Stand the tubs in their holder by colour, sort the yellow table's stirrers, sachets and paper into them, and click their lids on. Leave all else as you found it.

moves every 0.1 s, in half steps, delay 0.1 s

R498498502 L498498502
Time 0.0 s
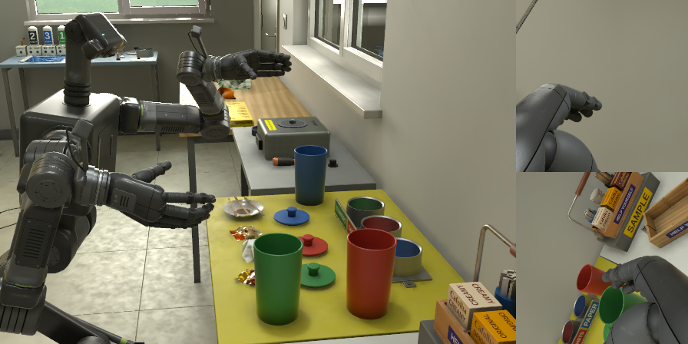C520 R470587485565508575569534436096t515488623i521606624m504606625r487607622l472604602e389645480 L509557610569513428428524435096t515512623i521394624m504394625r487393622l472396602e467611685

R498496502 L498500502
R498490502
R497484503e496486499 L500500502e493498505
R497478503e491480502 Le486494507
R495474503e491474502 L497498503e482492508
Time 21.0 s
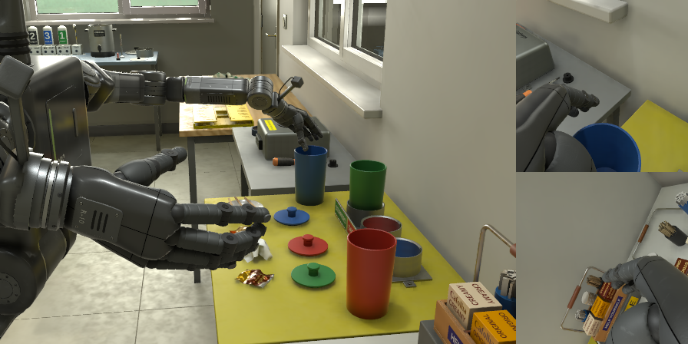C520 R492548382565508575569534436096t515488623i521606624m504606625r487607622l472604602e403602376 L540617646551583480463500407096t515519619i521388622m504386621r487386618l472389598e427575632

L502538498
L502522498
L500508500
hold
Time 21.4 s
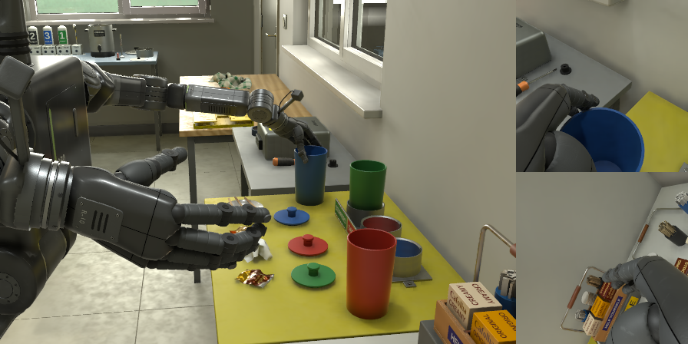C520 R492548382565508575569534436096t515488623i521606624m504606625r487607622l472604602e403602376 L541626646551583479463500407096t515519619i521388622m504386621r487386618l472389598e428578631

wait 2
L500500500
hold
L502500500
hold
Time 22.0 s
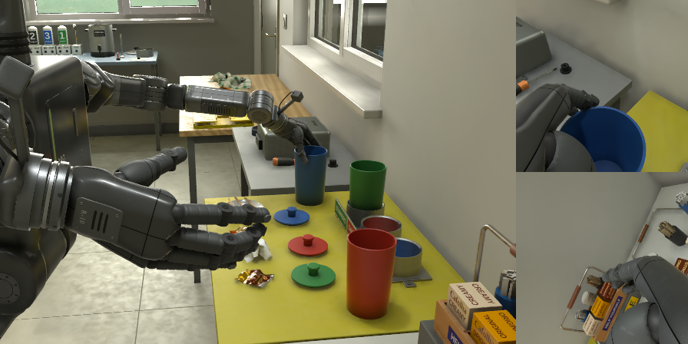C520 R492548382565508575569534436096t515488623i521606624m504606625r487607622l472604602e403602376 L540626646551583480463500407096t515519619i521388622m504386621r487386618l472389598e428578631

hold
L500498498
hold
hold
Lt500496503i500511504m500506503r500506503l500505504
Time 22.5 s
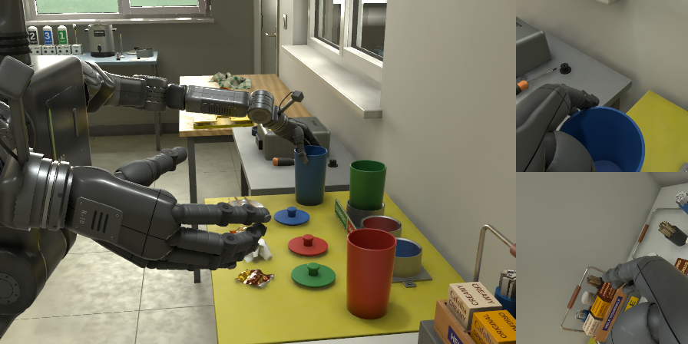C520 R492548382565508575569534436096t515488623i521606624m504606625r487607622l472604602e403602376 L541626645551583480463500407096t515519619i521388622m504386621r487386618l472389598e428578630

Lt500490505i500517504m500511504r500511504l500509506
Lt500489505m500512503r500512503l500509506
Lt501501499i500499499m500510501r500510501l500509505
Li500494499r500506500l500506503
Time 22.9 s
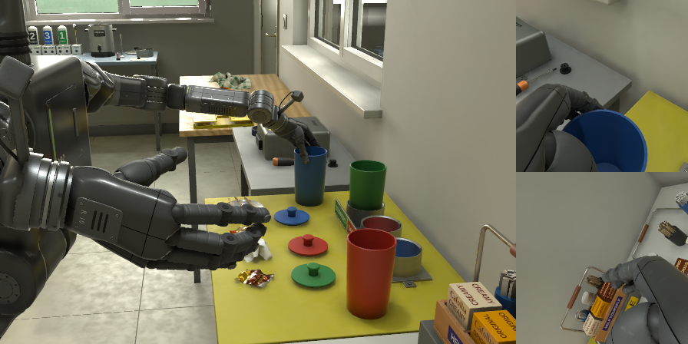C520 R492548382565508575569534436096t515488623i521606624m504606625r487607622l472604602e403602376 L541626645551583479463500407096t515514622i521402626m504396625r487396621l472397603e428578630

Lm500506500r500505500l500503501
Lt499492503i500508501m500501501l500502501
Lt500484505i500513502m500502501
Lt500480505i500513502m500502501r500503500l500502501
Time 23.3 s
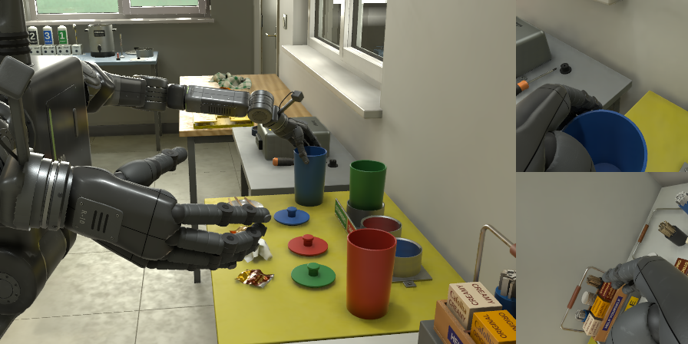C520 R492548382565508575569534436096t515488623i521606624m504606625r487607622l472604602e403602376 L541626646551583480463500407096t515515621i521399625m504403625r487404621l472403606e428578630

Lm500505500
L502494500i499510501m500506500r500504501
L502484500t498487503m500507500
L502468500
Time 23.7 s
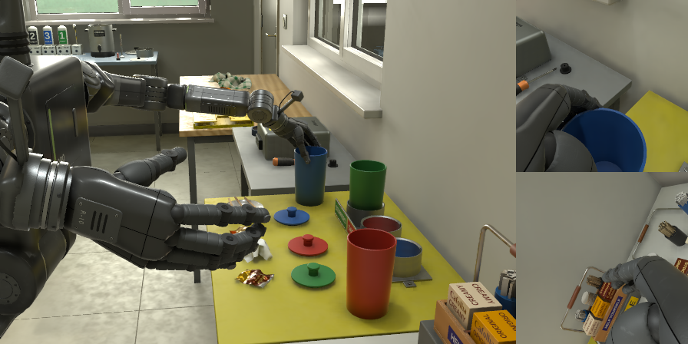C520 R492548382565508575569534436096t515488623i521606624m504606625r487607622l472604602e403602376 L541626645551583479463500407092t516509624i521403625m504402626r487404621l472405607e428578631

L500452500
L498448500t500484503i500507501m501505500r501502500
L498458500
L500476500
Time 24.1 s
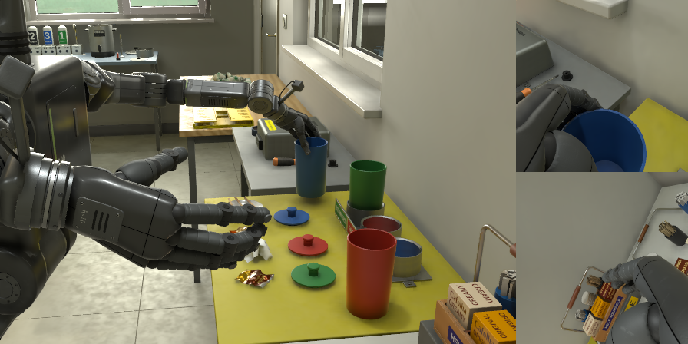C520 R492548382565508575569534436096t515488623i521606624m504606625r487607622l472604602e403602376 L541618646551583480463500407092t515511623i521404625m504403626r487405622l472405607e427575631

hold
hold
L500498498
Lt500487503i499508502m500506500
L501496496
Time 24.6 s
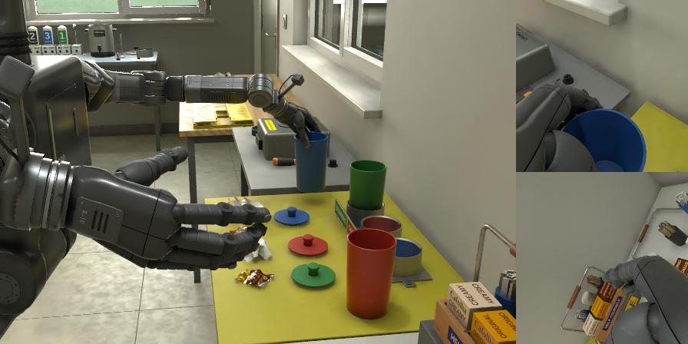C520 R492548382565508575569534436096t515488623i521606624m504606625r487607622l472604602e403602376 L541615646551583480463500407091t515510623i522404625m504402626r488404622l472405607e427574632

L499494485
L497490467
L492486439500502500500
L492482412
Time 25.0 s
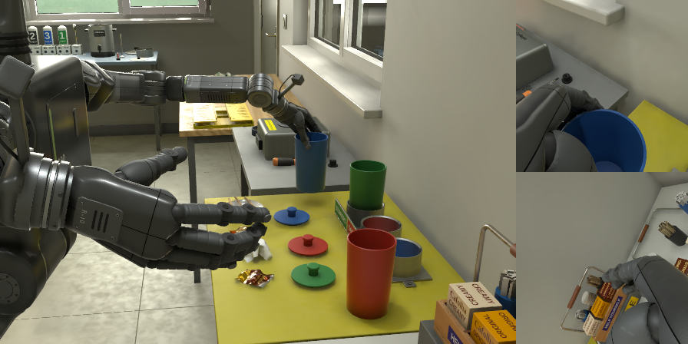C520 R492548382565508575569534436096t515488623i521606624m504606625r487607622l472604602e403602376 L540614642551583480463500407093t515511623i521403626m504403626r488405622l472405607e427574632

L496480395500502500500e511500496
L503480388500504500500
L513480388500506502500
L522482388
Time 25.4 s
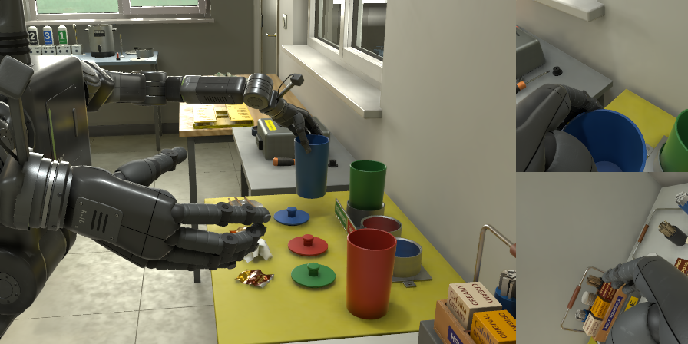C520 R492548382565508575569534436096t515488623i521606624m504606625r487607622l472604602e403602376 L539610622551583479461500408093t515511623i521403626m504403626r488405622l472405607e429575631

L532484388498504502500
L539486392500506500500
L546490397500506500500e572518448
L552492399e576512440
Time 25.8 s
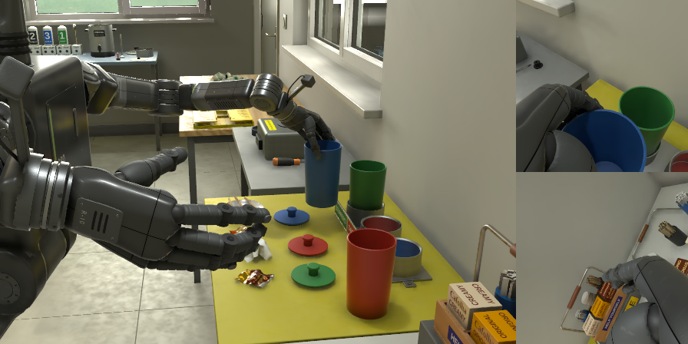C520 R492548382565508575569534436096t515488623i521606624m504606625r487607622l472604602e403602376 L545607599550584477458500409093t515511623i521403626m504403626r488405622l472405607e441580623

L559492404500504502500
L565496407500506502500
L566496410
L568496410500504500500
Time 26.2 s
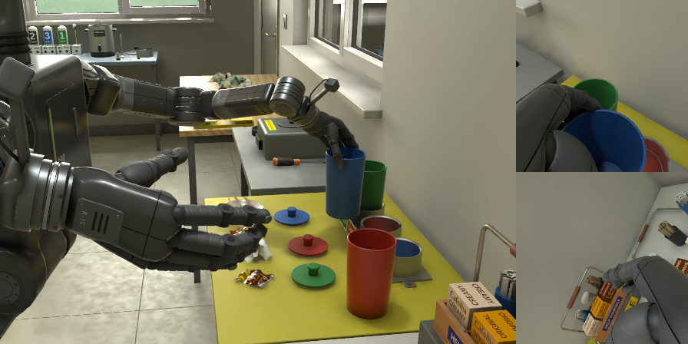C520 R492548382565508575569534436096t515488623i521606624m504606625r487607622l472604602e402602376 L560606576548584475455499411093t515511623i521403626m504403626r488405622l472405607e461583605

L568494410500504500500
L568494412t501487503i498509501m501506500r500503500e560482408
L565494416498502500500e552476407
L559496423498502498500e544478407
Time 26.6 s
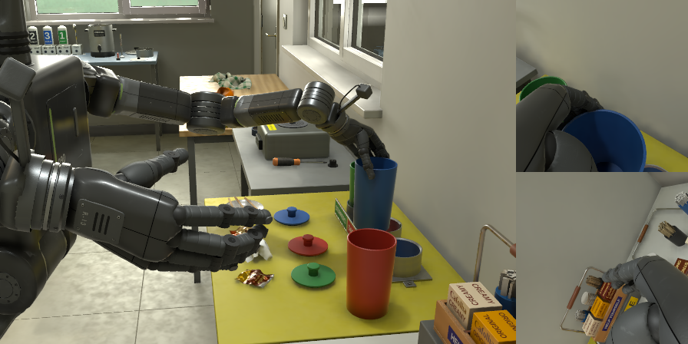C520 R492548382565508575569534436096t515488623i521606624m504606625r487607622l472604602e403602376 L572606559547584474453499412092t515511623i521404626m504403626r488405622l472405607e471581590

L546504438500502498500e531482421
L531516458
L518524481t499487503i500508501m501505500
L508536493
